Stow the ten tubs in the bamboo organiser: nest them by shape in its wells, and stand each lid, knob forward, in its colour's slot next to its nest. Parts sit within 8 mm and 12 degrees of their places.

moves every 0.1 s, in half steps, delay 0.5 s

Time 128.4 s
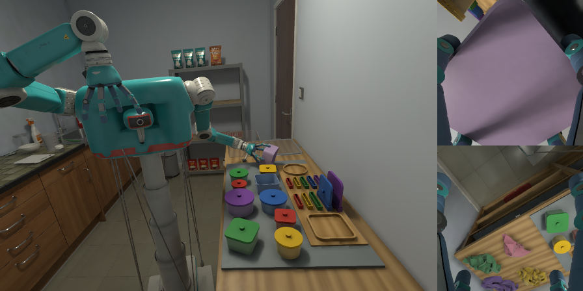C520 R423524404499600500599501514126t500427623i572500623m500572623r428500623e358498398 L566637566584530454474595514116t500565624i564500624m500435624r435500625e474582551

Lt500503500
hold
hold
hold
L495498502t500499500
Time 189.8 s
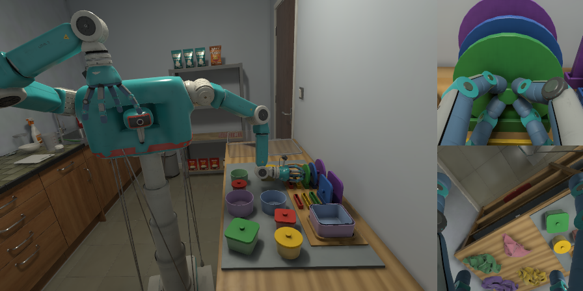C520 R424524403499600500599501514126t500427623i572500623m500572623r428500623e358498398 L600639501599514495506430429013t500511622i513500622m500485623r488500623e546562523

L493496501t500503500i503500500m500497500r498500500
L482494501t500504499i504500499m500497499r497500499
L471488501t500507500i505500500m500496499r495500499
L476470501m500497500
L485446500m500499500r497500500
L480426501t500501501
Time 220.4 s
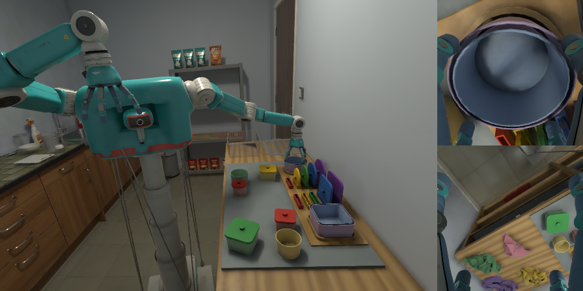C520 R423524404499600500599501514126t500427623i572500623m500572623r428500623e358498398 L605635543499600498595502533118t500566624i565500624m500434624r434500624e536560543

L477454497500494500500
L483470500500496500500
Le500484511
L496498499499498502500t500496500i496500500m500503500r503500500e503480510
L464496492500488500500t500494500i495500500m500505500r505500500e470496531
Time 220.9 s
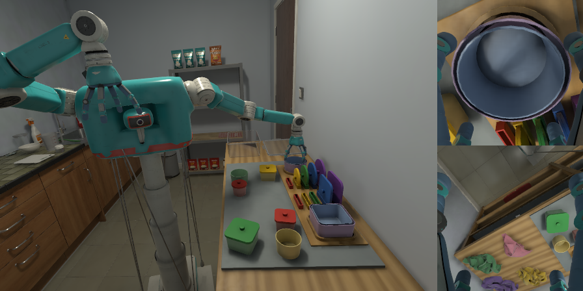C520 R424524403499600500599501514126t500427623i572500623m500572623r428500623e358498398 L604631542499600498594502533121t500568623i568500623m500433623r433500623e535559545

L422494484500476500500i495500500r505500500e429510553
L402494482500470500500t500497500i496500500m500504500r504500500
L401496479498470499500t500501500i499500500m500501500r501500500e412522542
L402500476499470497500t500497501i492500501m500507501r508500501e409534528
L404502476500470500500t500501500i499500500m500501500r501500500e415522524
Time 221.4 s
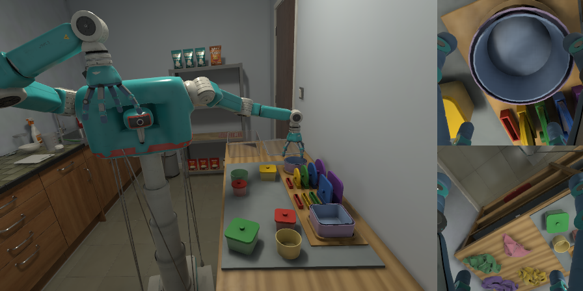C520 R424524403499600500599501514126t500427623i572500623m500572623r428500623e358498398 L601626542498600498593502537118t500566623i566500623m500434623r434500623e532555551

L401502477500470500500t500495501i491500501m500508501r509500501
L401502477500470500500t500500499i502500499m500498499r497500499
L401504477500470500500
L404506476500470500500i505500499r495500499
L404508476500470500500t500501500e410518494
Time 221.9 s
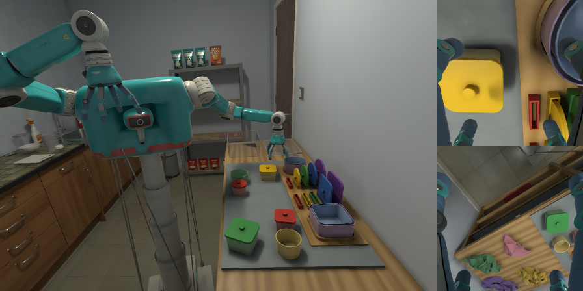C520 R424524404499600500599501514126t500427623i572500623m500572623r428500623e358498398 L574626536500600497579501561107t500561624i559500624m500441624r441500624e509560563

L403510478500470500500e406520486
L403510478500470500500e404514481
L405512479500470500500e404510476
L419514480500474500500e420502479
L438514484499480502500e449488492
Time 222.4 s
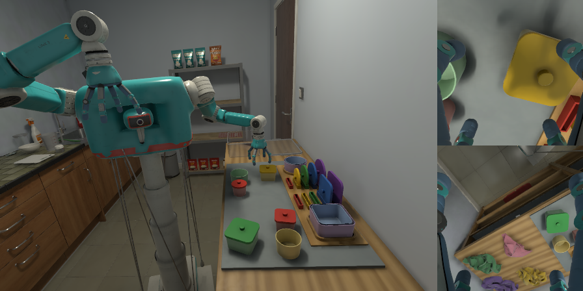C520 R423524404499600500599501514126t500427623i572500623m500572623r428500623e358498398 L545628529501600498556501583107t500561623i560500623m500440623r440500623e481564567

L464508492e476486501
L487502499500498500500e493494501
hold
hold
L501522503
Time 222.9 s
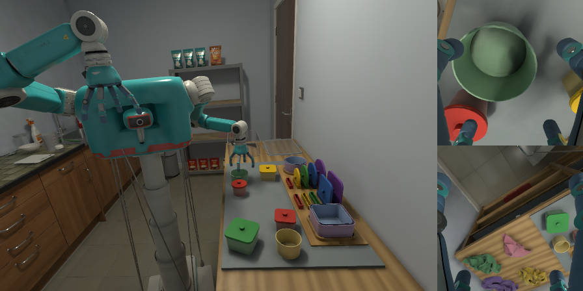C520 R423524403499600500599501514126t500427623i572500623m500572623r428500623e358498398 L523631525502600498535501594108t500561623i561500623m500440623r439500623e461566562

L503546503501502503500
L501542503
L501526503t500494500i495500500m500505500r505500500
L500514500t500487500i487500500m500512500r513500500
L500506500t500493500i498500500m500502500r502500500
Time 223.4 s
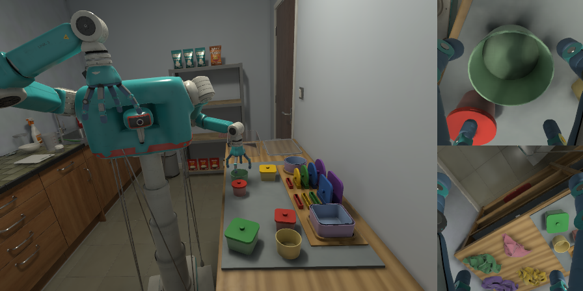C520 R423524404499600500599501514126t500427623i572500623m500572623r428500623e358498398 L520632524502600498532501595108t500561623i561500623m500440623r439500623e458564563

Lt500496500i494500501m500506501r506500501
L500498500t500493501i488500501m500513501r512500501
L500492500t500489500i481500500m500520500r518500500
L502482501m500518500e496500499
L513460494e499512491
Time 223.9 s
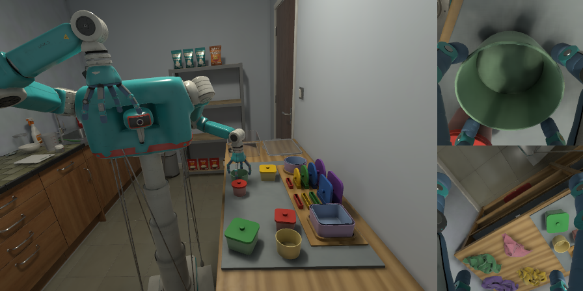C520 R423524404499600500599501514126t500427623i572500623m500572623r428500623e358498398 L520641524501600499533501594095t500554623i555500623m500445623r446500623e459567561

L530442484e511528483
L549434479e540534486
L568436476e574528498
L580442474e598520503
L585450476e610504510
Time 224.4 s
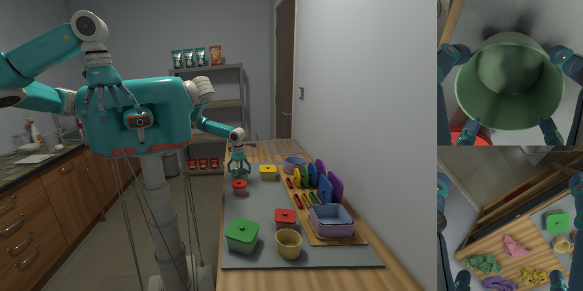C520 R423524404499600500599501514126t500427623i572500623m500572623r428500623e358498398 L521639524501600499533501594093t500553623i554500623m500446623r447500624e459567561

L591460483
L595468489501500498500
L597474496
L597476505
L597476515
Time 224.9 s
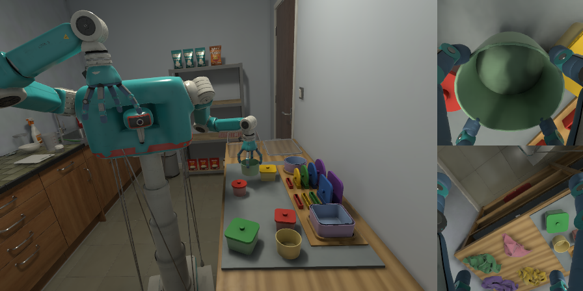C520 R423524404499600500599501514126t500427623i572500623m500572623r428500623e358498398 L537622518501600498533501594093t500553623i554500623m500446623r447500624e473574559

L595476525e571482485
L594480536e564480485
L588486544e558474489
L585496551e552474489
L582508559e549476485
